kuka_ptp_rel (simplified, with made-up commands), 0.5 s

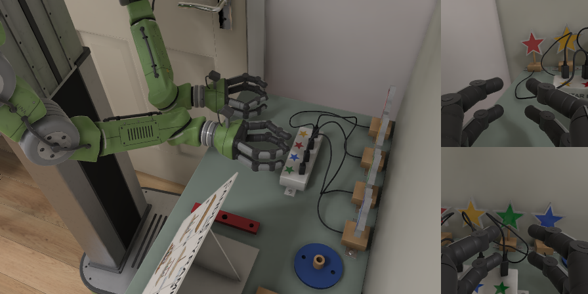R joints -54 -25 28 61 55 73 4, 469 -26 119, 100 -7 0, -7 -99 9, 32, tips 18 -24 147, 18 24 147, -18 23 146, -18 -23 146. L joints -55 -38 20 73 56 86 1, 381 181 78, 96 27 -6, 26 -95 -18, 25, tips 19 20 146, 18 -21 146, -18 -21 147, -18 21 147. Torso joints 815. Base. Camera 545 -598 782, -24 62 -75, 96 28 -7

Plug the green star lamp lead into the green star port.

R: PTP_REL {A1 -0.55, A2 -10.51, A3 20.66, A4 10.59, A5 30.80, A6 11.93, A7 -40.54}
R: GRIP(94.4)
R: SET_thumb({thumb_x 0.0, thumb_y -27.2, thumb_z 0.2})
R: SET_index({index_x 0.0, index_y 28.8, index_z 0.3})
R: SET_middle({middle_x 0.0, middle_y 28.4, middle_z 0.3})
R: SET_ring({ring_x 0.0, ring_y -28.0, ring_z 0.3})
L: PTP_REL {A1 -0.16, A2 1.79, A3 -3.31, A4 1.71, A5 0.09, A6 0.14, A7 -0.29}
L: GRIP(25.4)
SET_torso({t1 1.9})
